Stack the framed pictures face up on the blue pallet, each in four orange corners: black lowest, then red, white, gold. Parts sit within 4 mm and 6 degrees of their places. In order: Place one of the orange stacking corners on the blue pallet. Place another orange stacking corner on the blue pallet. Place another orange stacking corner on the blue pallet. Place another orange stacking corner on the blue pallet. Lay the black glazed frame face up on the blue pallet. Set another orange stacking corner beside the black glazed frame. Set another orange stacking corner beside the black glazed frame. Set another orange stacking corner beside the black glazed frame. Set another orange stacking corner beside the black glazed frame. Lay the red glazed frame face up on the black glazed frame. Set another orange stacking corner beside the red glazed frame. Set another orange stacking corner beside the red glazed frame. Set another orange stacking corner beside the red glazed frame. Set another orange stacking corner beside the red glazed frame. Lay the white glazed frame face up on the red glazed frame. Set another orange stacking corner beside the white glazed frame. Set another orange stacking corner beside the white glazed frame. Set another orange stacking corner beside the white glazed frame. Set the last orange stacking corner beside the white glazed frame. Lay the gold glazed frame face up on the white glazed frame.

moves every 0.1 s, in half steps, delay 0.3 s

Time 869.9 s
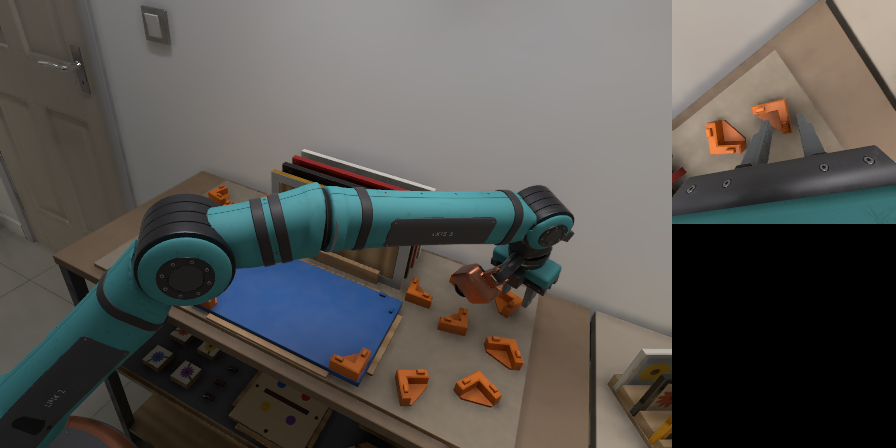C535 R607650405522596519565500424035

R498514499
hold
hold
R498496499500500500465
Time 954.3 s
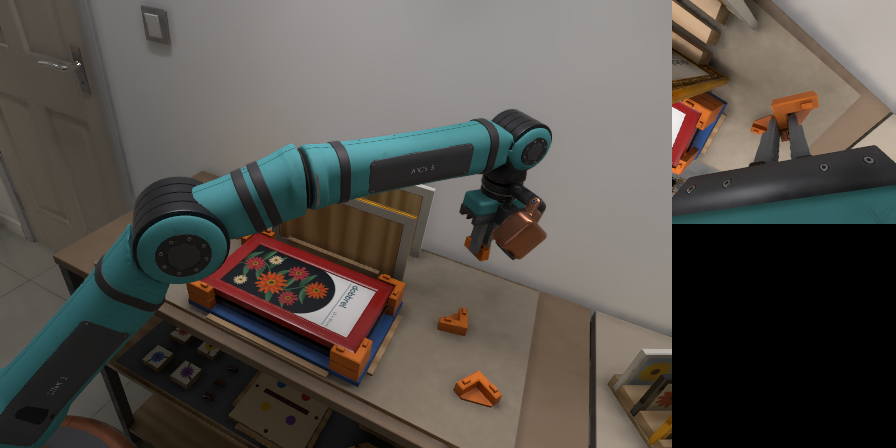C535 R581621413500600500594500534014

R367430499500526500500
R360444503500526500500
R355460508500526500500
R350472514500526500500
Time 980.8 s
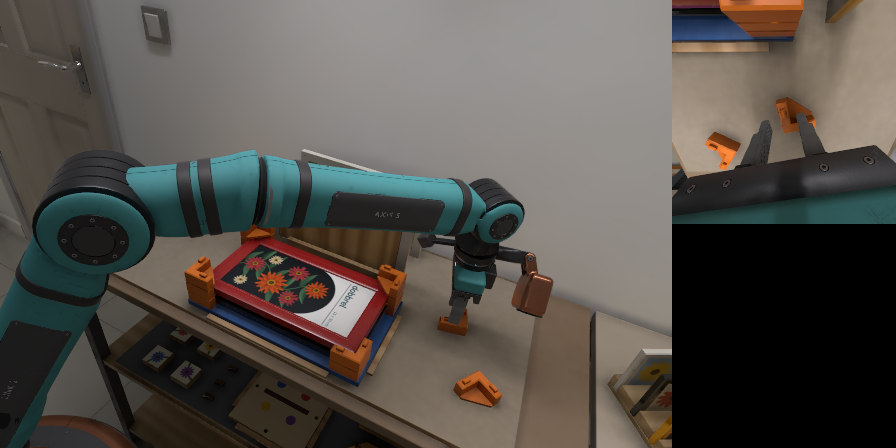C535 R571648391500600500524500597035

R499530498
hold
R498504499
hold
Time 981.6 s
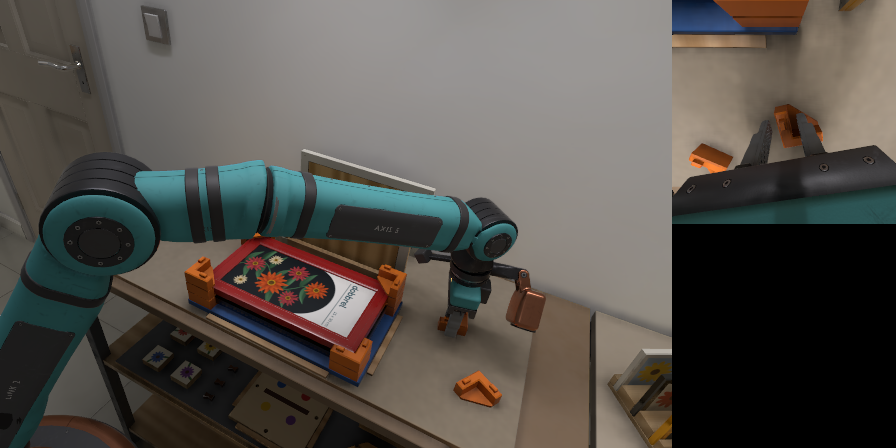C535 R571657391500600500523500597035

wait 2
R495488497
R493476496
R480454489500502500500
R463434479500504500500
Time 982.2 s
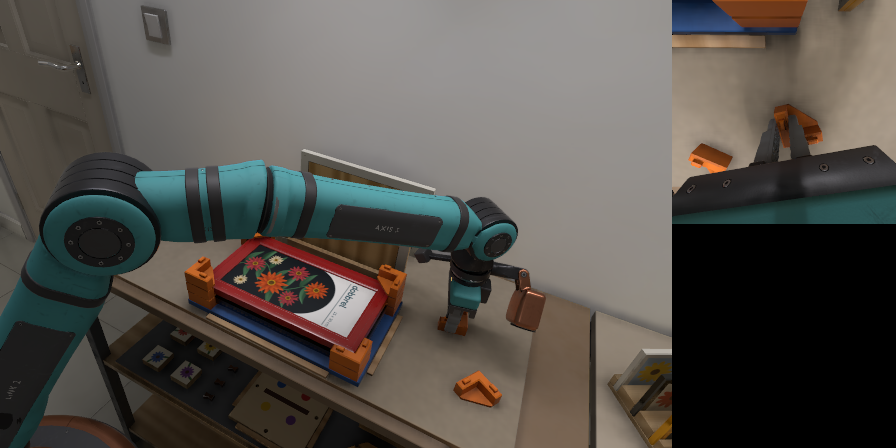C535 R571656391500600500523500597014

R436420463500506500500
R414416451500510500500
R395422441500512500500
R383432436500516500500
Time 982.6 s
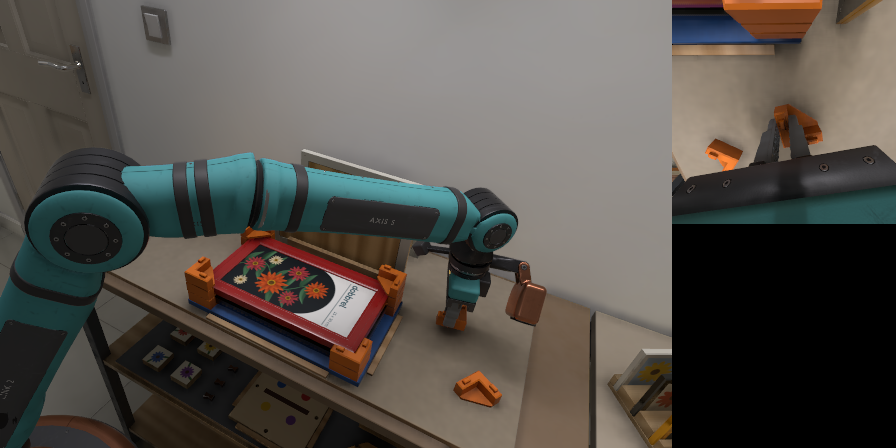C535 R567648388500600500525500597014

R376442434500516500500
R373450431500516500500
R371460429500516500500
R371470431500516500500
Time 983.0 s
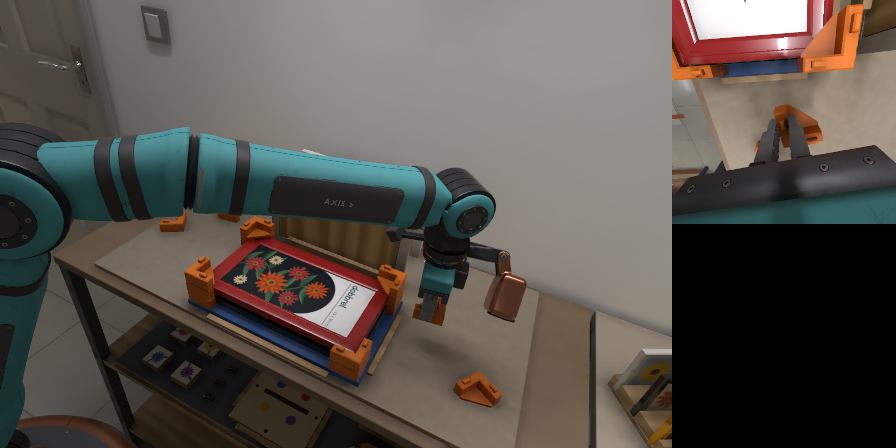C535 R552638380500600500531500595014

R379486437499514502500
R394502446499512502500
R421518459499510502500
R447526473
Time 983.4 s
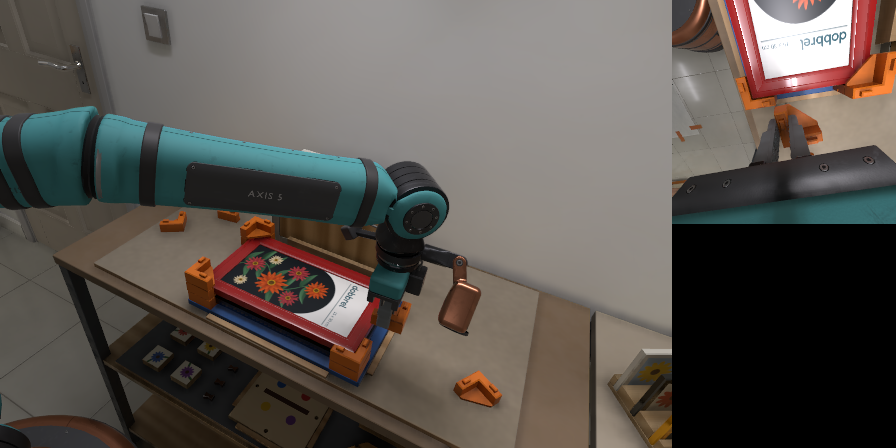C535 R529632367500600500541499591014

R472524487500504500500
R486518493
hold
R498502499
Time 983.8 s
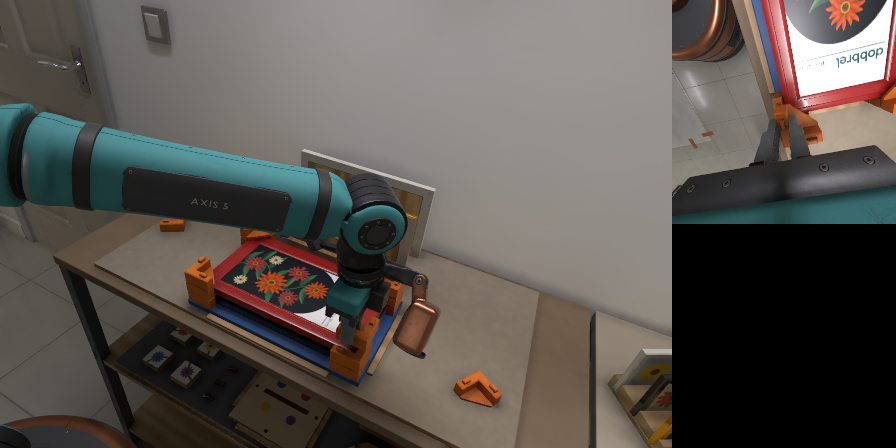C535 R518635362499600500545500589014

hold
hold
hold
R498500499
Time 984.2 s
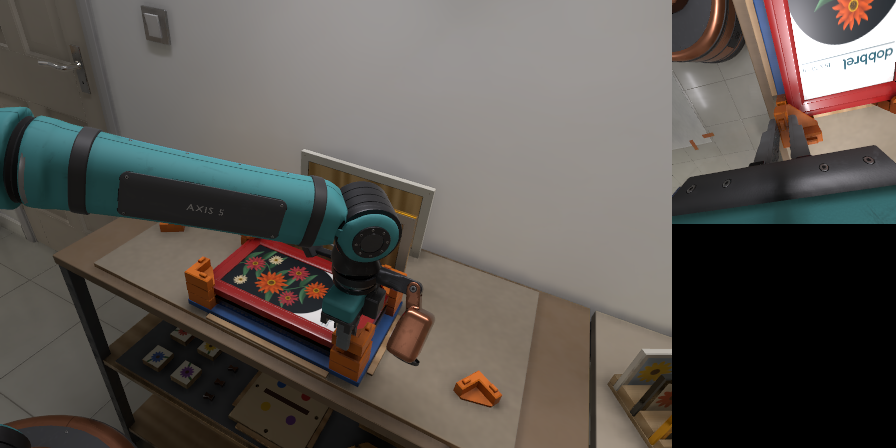C535 R518637362500600500545500589014

R498506499
R498512499
R498516499
R498516499
R498512499
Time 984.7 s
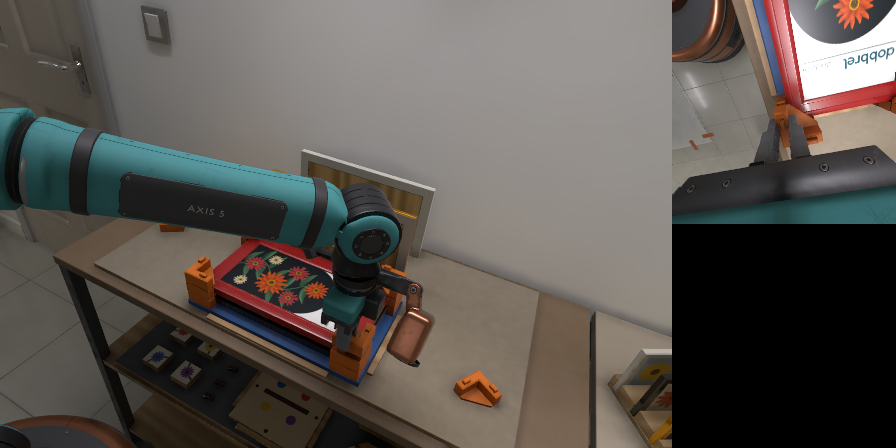C535 R518638362500600500545500589014

hold
hold
hold
R498498499500500500515
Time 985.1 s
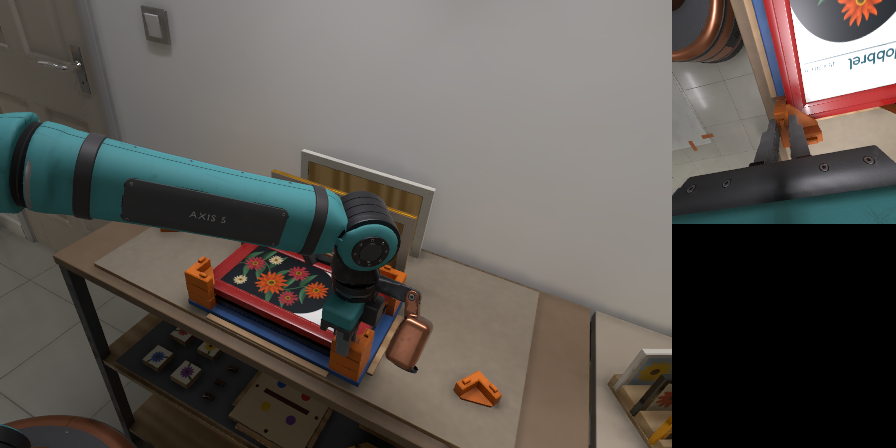C535 R518641362499600500545500589014

hold
hold
hold
R498492501
R498484501
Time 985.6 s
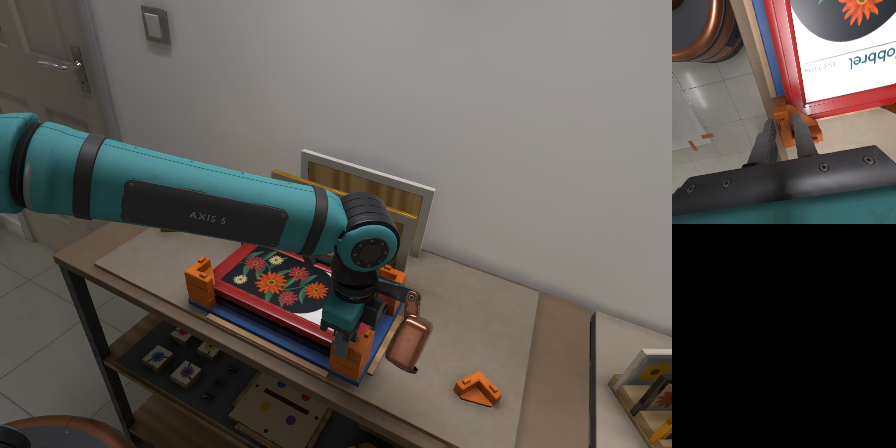C535 R518641362500600500545500589029

R497468503
R498448509
R498428523
R501414543
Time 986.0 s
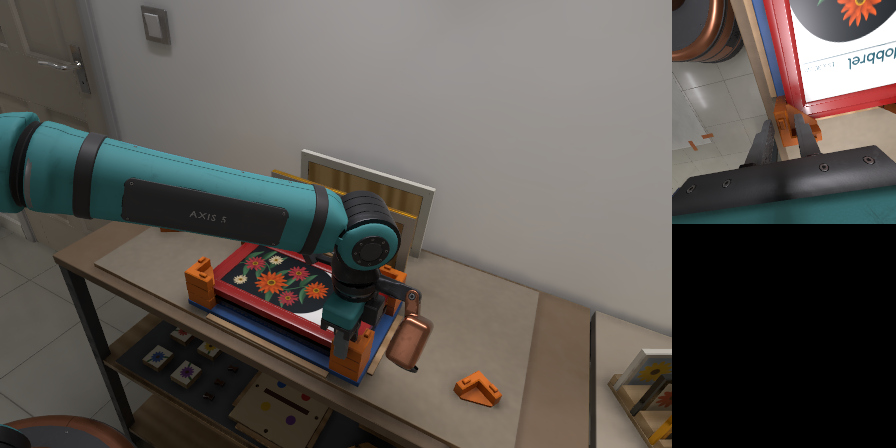C535 R518639362499600500545500589029

R505408571500500500504
R507412595
R509420616
R508430628
